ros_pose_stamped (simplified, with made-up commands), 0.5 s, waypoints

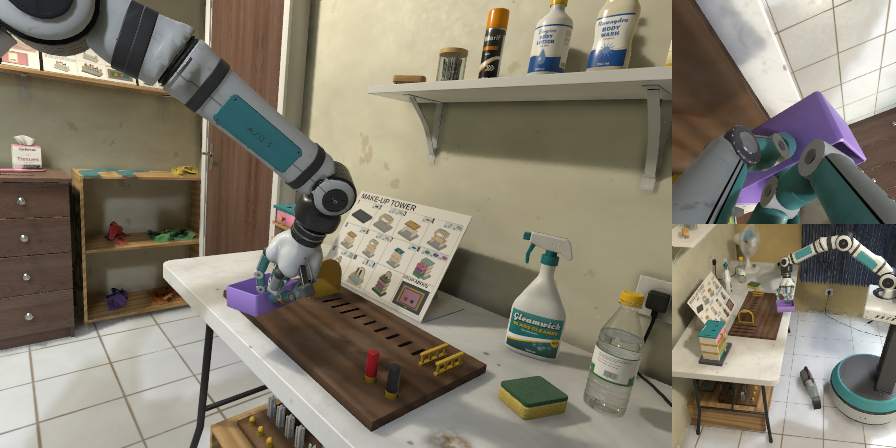R 675 110 861, -18 43 -88, -42 78 46, 2, tips 0 0 143, -20 7 93, 6 12 149, -7 12 149, -47 -15 147. Base. Camera 436 -546 1153, 47 86 -20, 88 -46 10
pose: {position: {x: 0.6746, y: 0.1103, z: 0.8606}, orientation: {x: 0.230, y: -0.943, z: -0.237, w: 0.037}}
gripper: {position: 0.0025}
thumb: {thumb_x: 0.0000, thumb_y: -0.0002, thumb_z: 0.1429}
index: {index_x: -0.0199, index_y: 0.0068, index_z: 0.0929}
middle: {middle_x: 0.0064, middle_y: 0.0121, middle_z: 0.1485}
ring: {ring_x: -0.0065, ring_y: 0.0122, ring_z: 0.1486}
little: {little_x: -0.0466, little_y: -0.0149, little_z: 0.1466}
base: {forward: 0.0000, left: 0.0000, turn_left: 0.000}

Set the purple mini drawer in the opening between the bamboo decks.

pose: {position: {x: 0.6750, y: 0.1099, z: 0.8606}, orientation: {x: 0.230, y: -0.943, z: -0.238, w: 0.036}}
gripper: {position: 0.0000}
thumb: {thumb_x: 0.0000, thumb_y: 0.0173, thumb_z: 0.1288}
index: {index_x: -0.0200, index_y: 0.0068, index_z: 0.0935}
middle: {middle_x: -0.0005, middle_y: -0.0016, middle_z: 0.1407}
ring: {ring_x: -0.0004, ring_y: -0.0003, ring_z: 0.1416}
little: {little_x: -0.0468, little_y: -0.0151, little_z: 0.1468}
base: {forward: -0.0759, left: 0.0671, turn_left: -0.010}
